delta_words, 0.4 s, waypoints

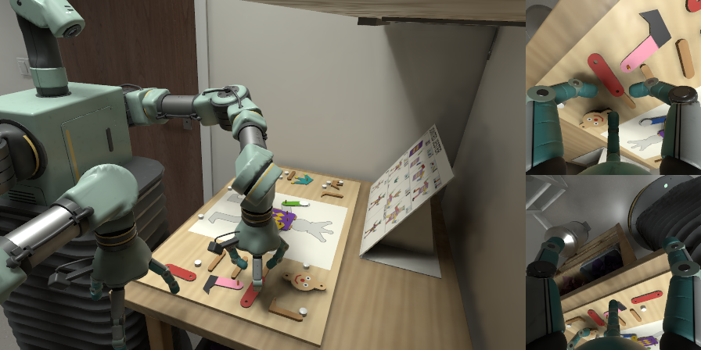R -218 477 420, 0 100 0, -14 0 99, 142, tips 0 -82 147, 71 41 147, -71 41 147. L 6 493 534, 3 100 8, -88 -1 47, 48, tips 0 32 133, 28 -16 133, -28 -16 133. Base. Camera 547, 2 44 90, 100 -4 0

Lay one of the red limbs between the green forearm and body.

R right 0 tipaway 0 L left 7 down 14 near 27 ccw 3 tipright 1 open 1t500500500i500499500m500500499 B500500500
